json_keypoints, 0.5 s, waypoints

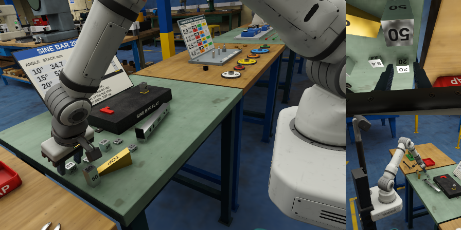R 653 285 25, 46 -5 -89, 10 100 -1, 39. Base. Camera 174 554 389, 43 -77 -47, -89 -44 -10
{"arm": {"points": [598.3, 291.4, 131.6, 650.6, 256.0, 25.4, 656.2, 314.5, 24.9]}, "base": [0.0, 0.0, 0.000]}

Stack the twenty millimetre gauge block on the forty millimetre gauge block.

{"arm": {"points": [602.7, 289.9, 124.8, 655.0, 255.5, 18.3, 660.7, 314.0, 18.4]}}
